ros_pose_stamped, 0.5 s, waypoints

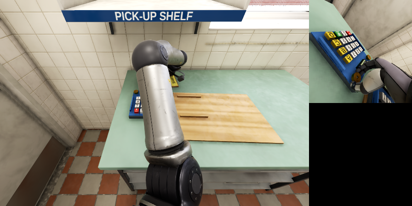R 268 -559 41, 0 0 -100, 89 45 0, 26, tips 13 19 104, 20 58 106, 5 58 105, -8 34 55. Base. Head -67 45. Camera 82 -78 459, 28 -65 -70, -92 -39 0
pose: {position: {x: 0.2678, y: -0.5595, z: 0.0407}, orientation: {x: 0.525, y: 0.851, z: -0.001, w: 0.001}}
gripper: {position: 0.0262}
thumb: {thumb_x: 0.0132, thumb_y: 0.0192, thumb_z: 0.1043}
index: {index_x: 0.0197, index_y: 0.0576, index_z: 0.1058}
middle: {middle_x: 0.0052, middle_y: 0.0585, middle_z: 0.1054}
ring: {ring_x: -0.0081, ring_y: 0.0335, ring_z: 0.0553}
base: {forward: 0.0000, left: 0.0000, turn_left: 0.000}
head: {pan: -1.168, tilt: 0.778}

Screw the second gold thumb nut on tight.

pose: {position: {x: 0.2682, y: -0.5588, z: 0.0410}, orientation: {x: 0.665, y: 0.747, z: 0.000, w: 0.000}}
gripper: {position: 0.0055}
thumb: {thumb_x: 0.0132, thumb_y: 0.0281, thumb_z: 0.1025}
index: {index_x: 0.0198, index_y: 0.0509, index_z: 0.1043}
middle: {middle_x: 0.0052, middle_y: 0.0524, middle_z: 0.1035}
ring: {ring_x: -0.0081, ring_y: 0.0340, ring_z: 0.0548}
base: {forward: 0.0000, left: 0.0001, turn_left: 0.000}
